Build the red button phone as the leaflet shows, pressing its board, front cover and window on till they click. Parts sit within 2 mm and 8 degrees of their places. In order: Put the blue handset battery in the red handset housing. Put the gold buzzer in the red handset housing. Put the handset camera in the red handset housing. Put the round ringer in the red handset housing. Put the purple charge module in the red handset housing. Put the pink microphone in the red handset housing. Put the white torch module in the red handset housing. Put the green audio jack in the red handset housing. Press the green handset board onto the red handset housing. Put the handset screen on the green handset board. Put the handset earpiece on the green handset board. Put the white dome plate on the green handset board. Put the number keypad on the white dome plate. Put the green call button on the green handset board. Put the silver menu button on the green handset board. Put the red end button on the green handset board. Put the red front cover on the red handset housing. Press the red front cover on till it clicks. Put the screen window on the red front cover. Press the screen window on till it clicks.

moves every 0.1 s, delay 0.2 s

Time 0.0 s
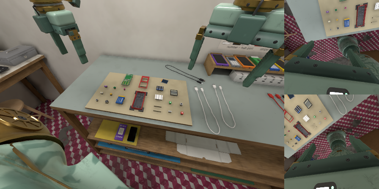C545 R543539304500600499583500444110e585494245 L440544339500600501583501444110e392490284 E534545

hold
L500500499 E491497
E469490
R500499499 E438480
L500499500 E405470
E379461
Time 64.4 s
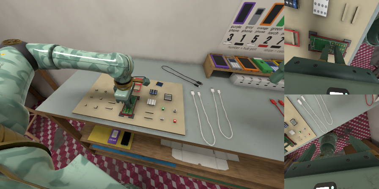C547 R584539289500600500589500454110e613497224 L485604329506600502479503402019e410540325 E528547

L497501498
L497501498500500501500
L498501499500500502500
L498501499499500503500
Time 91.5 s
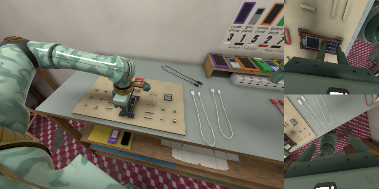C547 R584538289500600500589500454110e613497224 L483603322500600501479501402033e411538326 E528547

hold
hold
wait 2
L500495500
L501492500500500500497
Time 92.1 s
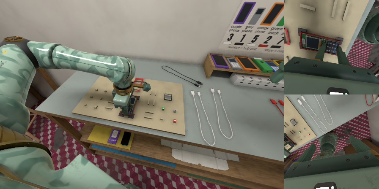C547 R584538289500600500589500454110e613497224 L483603322500600501480501402037e411538326 E528547

L510492500
L522494501500501500497
L534495503
L543496503500500500497
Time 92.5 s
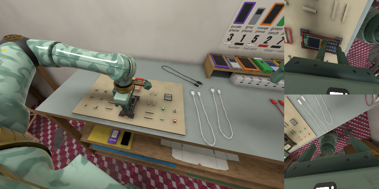C547 R584538289500600500589500454110e613497224 L485601322500600501480501402034e413537327 E528547

L546497503
L546498503501500499497
L546499503
L545501503500500500497
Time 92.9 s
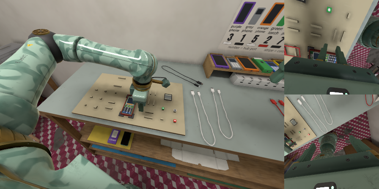C547 R584538289500600500589500454110e613497224 L505599324499600501479501402025e436535333 E528547

L536504502
L526507501501500499497
L513507501
L503505501
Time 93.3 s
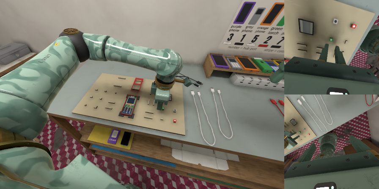C547 R584538289500600500589500454110e613497224 L521600325499600501479500402022e450536334 E528547

L500502500
L500501499
hold
hold
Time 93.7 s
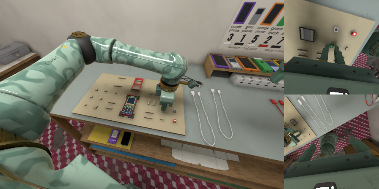C547 R584538289500600500589500454110e613497224 L525602326500600502479501402019e453537333 E528547

hold
L499502500
L499505500500500500497
hold
L500501500500500500497
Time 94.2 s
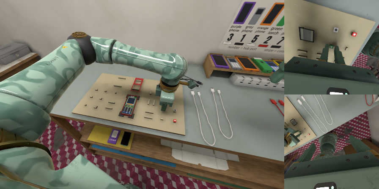C547 R584538289500600500589500454110e613497224 L524603325500600502479502402019e453538334 E528547

hold
L500499499500500500497
hold
hold
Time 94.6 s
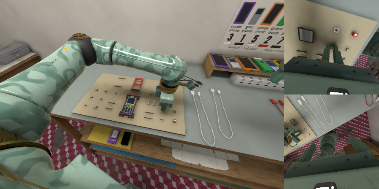C547 R584538289500600500589500454110e613497224 L524604326500600502479501402013e453539334 E528547

L499500500500500500496
L499500500500500500509
hold
hold
